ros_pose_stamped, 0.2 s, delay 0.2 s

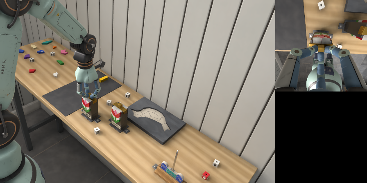R 370 53 129, 4 -1 -100, -46 -89 -1, 9, tips 0 -16 146, 12 10 146, -6 3 141. Base. Camera -158 -640 820, 62 50 -61, 67 -74 8
pose: {position: {x: 0.3698, y: 0.0528, z: 0.1286}, orientation: {x: 0.971, y: -0.236, z: 0.020, w: 0.002}}
gripper: {position: 0.0092}
thumb: {thumb_x: 0.0000, thumb_y: -0.0163, thumb_z: 0.1457}
index: {index_x: 0.0116, index_y: 0.0102, index_z: 0.1460}
middle: {middle_x: -0.0055, middle_y: 0.0026, middle_z: 0.1414}
base: {forward: 0.0000, left: 0.0000, turn_left: 0.000}

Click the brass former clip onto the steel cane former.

pose: {position: {x: 0.3706, y: 0.0524, z: 0.1292}, orientation: {x: 0.971, y: -0.238, z: 0.021, w: 0.002}}
gripper: {position: 0.0088}
thumb: {thumb_x: 0.0000, thumb_y: -0.0170, thumb_z: 0.1463}
index: {index_x: 0.0121, index_y: 0.0106, index_z: 0.1462}
middle: {middle_x: -0.0060, middle_y: 0.0033, middle_z: 0.1420}
base: {forward: 0.0000, left: -0.0001, turn_left: 0.000}
